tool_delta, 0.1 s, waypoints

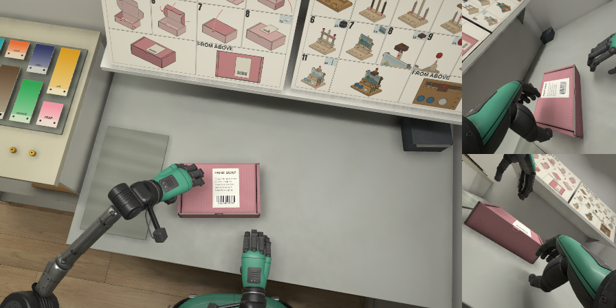R 50 1167 98, 4 78 62, 5 -62 78, 42, tips 15 19 124, 21 75 126, 4 76 125, -12 75 122, -28 78 109. L -120 1054 226, 7 99 8, -82 11 -56, 73, tips 15 -3 124, 21 -90 125, 4 -91 125, -13 -91 121, -27 -90 109. Base. Camera 2018, 0 95 30, 100 0 0

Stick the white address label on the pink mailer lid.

R488496497499499501500t500500500i500500500m500499500r500500500l500500500 L421577474513494451501t500500500i500500500m500500500r500500500l499497499 B500500500
